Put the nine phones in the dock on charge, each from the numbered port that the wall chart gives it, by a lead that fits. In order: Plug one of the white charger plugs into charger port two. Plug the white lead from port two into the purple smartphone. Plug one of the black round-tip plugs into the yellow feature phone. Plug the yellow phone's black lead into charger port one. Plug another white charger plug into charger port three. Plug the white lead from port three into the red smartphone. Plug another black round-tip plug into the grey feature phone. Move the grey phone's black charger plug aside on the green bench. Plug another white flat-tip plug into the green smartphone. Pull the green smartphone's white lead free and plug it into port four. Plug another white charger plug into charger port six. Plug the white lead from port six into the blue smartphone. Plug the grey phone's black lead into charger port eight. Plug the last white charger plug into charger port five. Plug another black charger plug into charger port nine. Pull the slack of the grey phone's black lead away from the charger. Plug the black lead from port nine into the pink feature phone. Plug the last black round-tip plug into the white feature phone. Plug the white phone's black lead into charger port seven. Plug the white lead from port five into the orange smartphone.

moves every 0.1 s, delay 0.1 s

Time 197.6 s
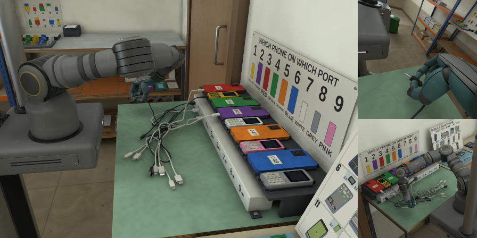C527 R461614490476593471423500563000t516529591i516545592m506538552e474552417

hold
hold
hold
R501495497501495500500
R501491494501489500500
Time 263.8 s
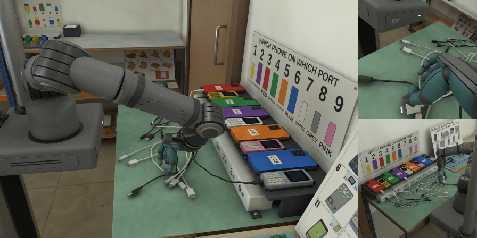C527 R492621402470592477458508590016t514520590i514560592m505537563e449547380

R513491506503476502500
R513491506503476502500
R512491506503476503500
R512492506503476503500
R512492506502478503500
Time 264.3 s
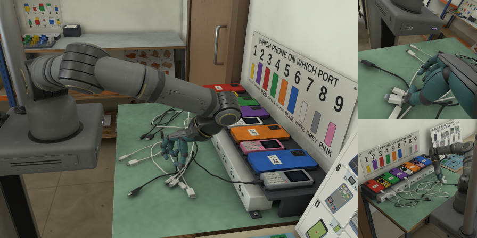C527 R497618404475593472430503571015t514520590i514559591m505537563e457549386

R511493505502480502500
R508495504501486502500
R504497502501492501500
hold
hold
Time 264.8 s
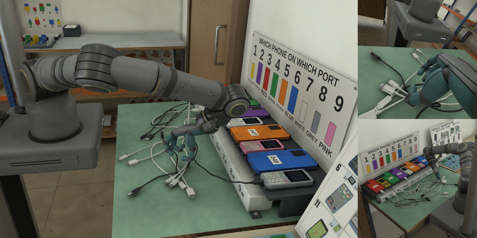C527 R501616406479593469418500557015t514520590i514559591m505537563e461550391

hold
R497504495497502497500t500501500i500497500
R493509490495504493500t500499500i500498500
R489514484492507489500t500503499i501495498m500500498
R486517482490508487500t500501500i500499500m500500499e476487482
R487517482490509488500t500504499i500496499m500500499
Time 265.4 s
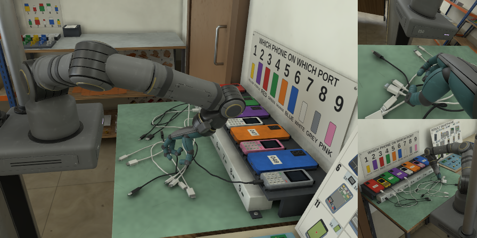C527 R498619402484592465421510560012t514521590i515556591m505537562e456547387

R489516485492507490500t500500501i500501501m500500501
R493515489494505493500t500500501
R496514494
R498513497
R500512499
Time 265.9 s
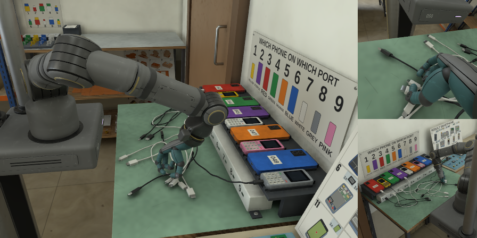C527 R495626397492590457428525565011t514523591i515556591m505537562e452545383

R500508500
hold
R500502500
hold
hold
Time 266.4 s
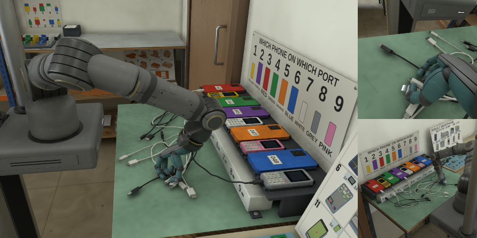C527 R495628397492590457428525565011t515523590i515556591m505537562e452546383

hold
Rt499499500i499501500
hold
hold
Rt499499501
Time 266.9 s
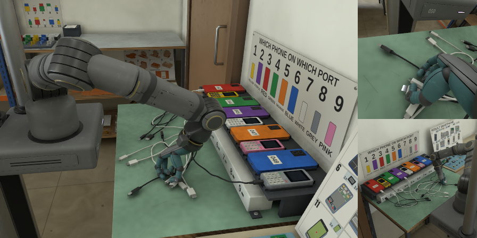C527 R495628397492590457428525565011t514523590i514556591m505537562e452546383

Ri499501501
R501501500498500497500
R501501500494500493500
R501501500493500492500t500504501i501495500
R501501500494500494500
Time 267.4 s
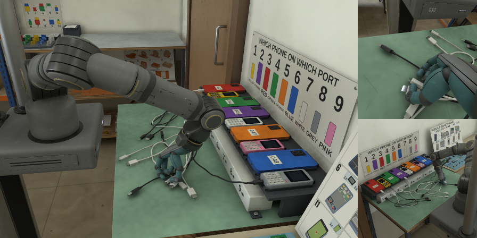C527 R495628397496589454429530564012t514522591i514556592m505537562e451544384

Rt501504500
R501502499t500503499i500495500
Ri500495500
Ri500495500
Rt500502500i500495500
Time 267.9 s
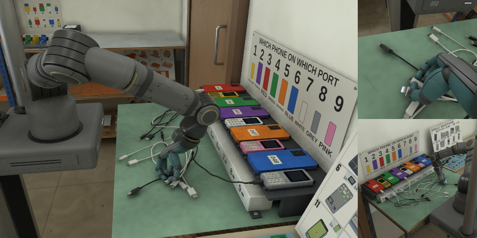C527 R495628397499587450430535563003t514527590i515549592m505537562e451543384

Rt500500499i500498499
Rt501504498i501495498m500500498
Rt501506497i501494497m500500497
hold
Rm500500497
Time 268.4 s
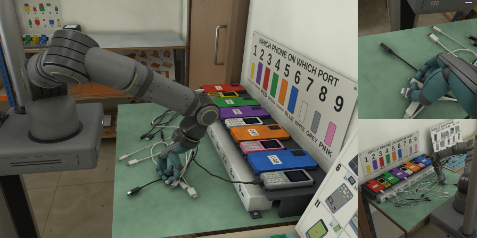C527 R495628397499587450430535563003t515527591i515547592m505537560e451543384

hold
Rm500500497
hold
hold
Rm500500498
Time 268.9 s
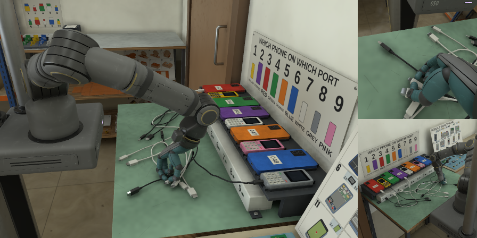C527 R495628397499587450430535563003t515527591i515547592m505537556e451543384

R501499499
R500496498
R499494497m500501498
R498492497
R498492497t501504498i501496498
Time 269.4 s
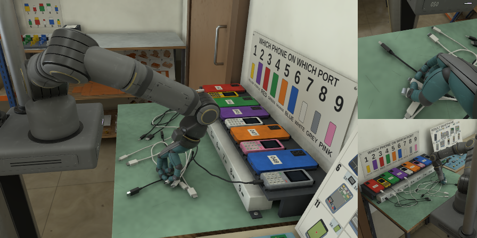C527 R495627396499587450430535562003t515527591i515547592m505537554e450542384

Rt500504499i500497499m500500501
Rm500499502
R500499500m500499503
hold
hold
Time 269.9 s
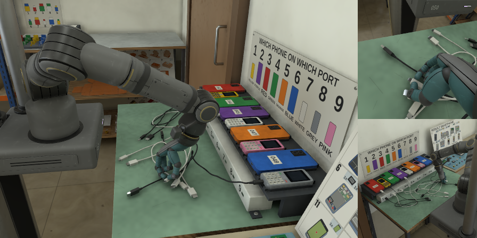C527 R494625396499587450430535562003t514527591i515547592m505537556e449541384

hold
hold
R493495502501499500500
R485490505502498502500
R477490510504495504500
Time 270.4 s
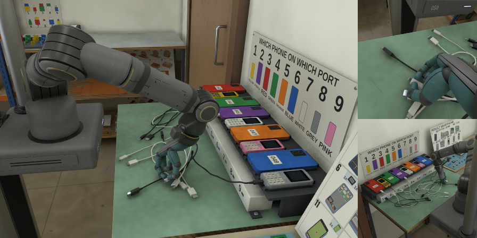C527 R493625396499587451430535562003t514527591i515547592m505537556e448540383

R473494515506491508500
R470498519508488510500
R469501521508487512500e498503496
R472503519507488511500
R477505515506490509500
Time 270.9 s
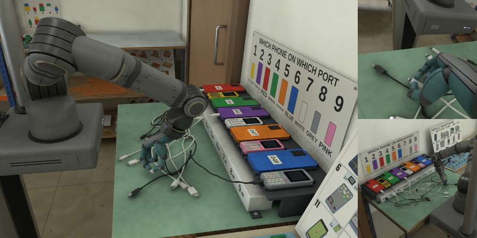C527 R482623403495591458419521554003t514527591i515547592m505537556e445538382

R484507510504494506500
R490510505502497504500
R494513502
R497513500501499501500
R499510499
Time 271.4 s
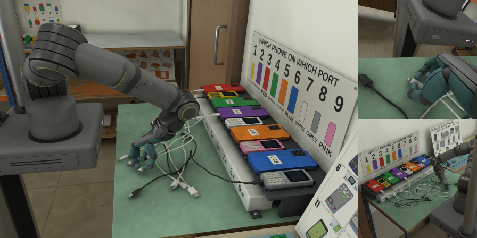C527 R476627406492592461414513549003t514527591i515547592m505537556e446541382

hold
hold
Rt501504498i501497498
Rt501505498i501496498
Rm500501499
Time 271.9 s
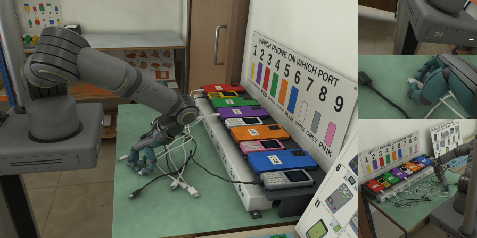C527 R476629406492592462413512548003t514527591i516547592m505537556e447541381

Ri501495498m500501498
Rt501506497
Rt501507497i501494497m500500498
hold
hold
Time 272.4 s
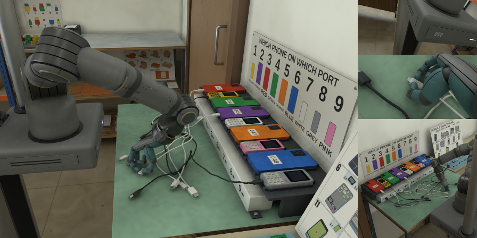C527 R476629406492592462413512548003t515527591i516547592m505538554e447541381

hold
hold
hold
hold
hold
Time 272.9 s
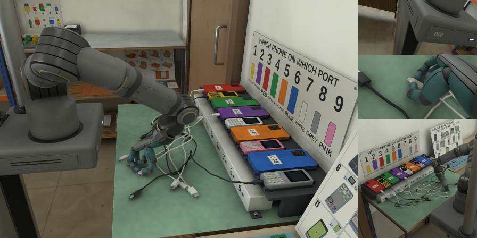C527 R476629406492592462413512548003t515527591i516547592m505537553e447541381

hold
hold
hold
Rt500505498i500497498
Rt500501500i500499500
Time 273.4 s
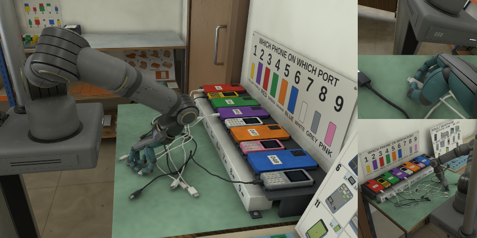C527 R476629406492592462413512548003t515527591i516547592m505537553e447541381

Rt500499500i500501500
R500500500t500498500i500502500
Rt500497500i500503500
Rt500497500i500503500
Rt499495500i499507500m500500502
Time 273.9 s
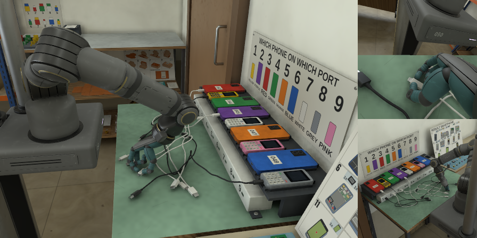C527 R476629406492592462413512549006t515524591i516549592m505537553e447541381

Rt500498500m500500505
Rm500499506
Rt500501500i499502500m500499506
hold
R501500501501500502500m500500503
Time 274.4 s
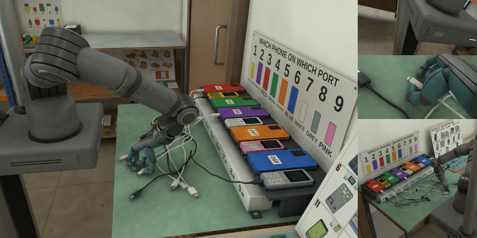C527 R476629406492592462413512549011t514522591i515556592m505536560e447541381

R503501502502501504500
R504501504504501507500
R505501504504501508500
R505501504504500507500
R504501503503500505500
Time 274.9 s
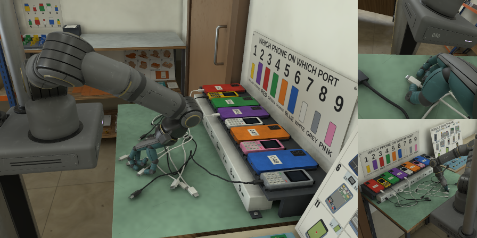C527 R477629407485593466413504550011t514522591i514556592m505536562e450545382

hold
hold
hold
R500500499500503500500
R500500499500506500500
